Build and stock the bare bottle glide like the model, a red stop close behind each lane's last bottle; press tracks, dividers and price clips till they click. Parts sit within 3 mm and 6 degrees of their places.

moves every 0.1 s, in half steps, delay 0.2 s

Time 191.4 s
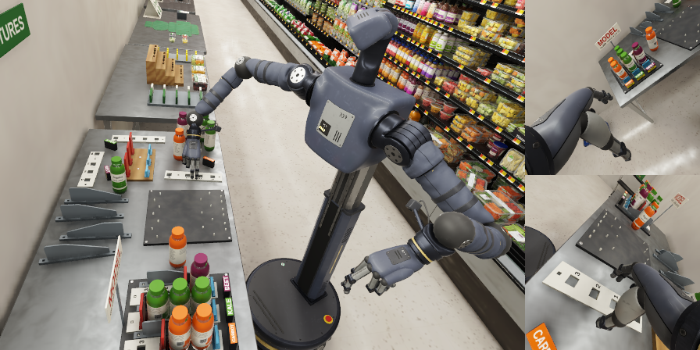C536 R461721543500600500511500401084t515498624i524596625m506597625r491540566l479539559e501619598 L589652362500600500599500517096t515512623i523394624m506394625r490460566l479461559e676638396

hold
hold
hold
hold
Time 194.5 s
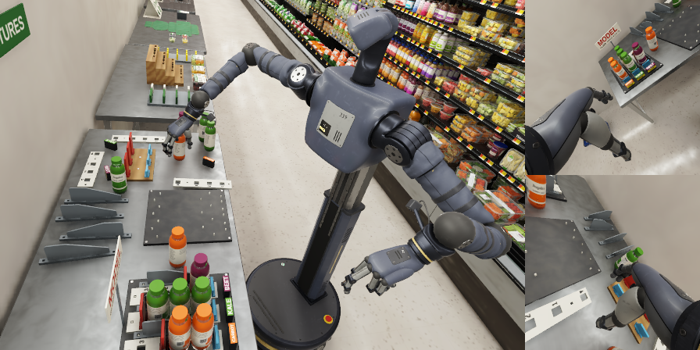C536 R443690534500600500423500437084t515498624i524596625m506597625r491540566l479539559e506605604 L589652362500600500599500516096t515512623i523394624m506394625r490460566l479461559e676638396

R472500490499532502500
R477500492499524502500
R489500495500514500500
R496500500
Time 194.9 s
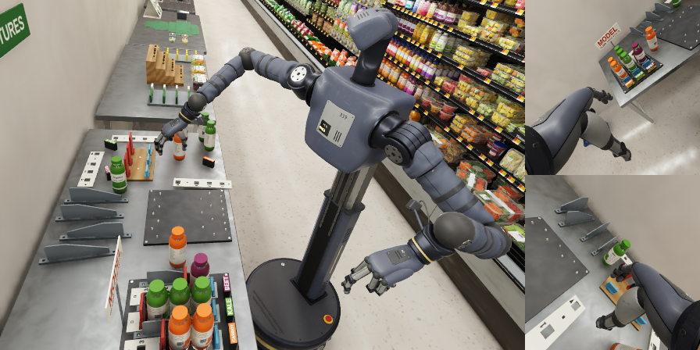C536 R437690531500600500410500456084t515498624i524596625m506597625r491540566l479539559e503610602 L589652362500600500599500516096t515512623i523394624m506394625r490460566l479461559e676638396

hold
hold
hold
B506500494
B516500483
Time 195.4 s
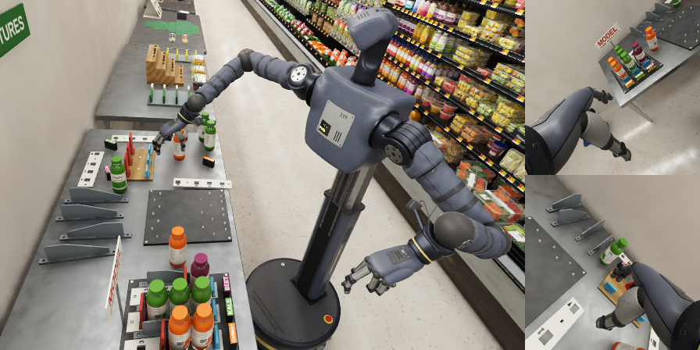C536 R437690531500600500409500458084t515498624i524596625m506597625r491540566l479539559e503610601 L589652362500600500599500516096t515512623i523394624m506394625r490460566l479461559e676638396

B528499469
R493506497 L488502497 B538498457
R492506499 L486502496 B548498447
R495504502 B555497441
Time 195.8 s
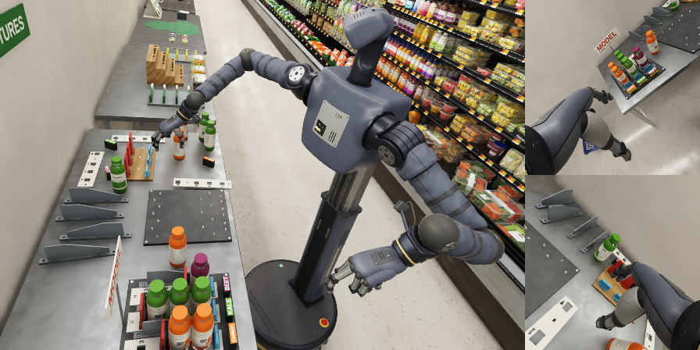C536 R431690540500600500406500466084t515498624i524596625m506597625r491540566l479539559e503610604 L569652358500600500600500508096t515512623i523394624m506394625r490460566l479461559e658638385

L496500500 B561496434
L497500503 B565496428
B567496428
B567495427
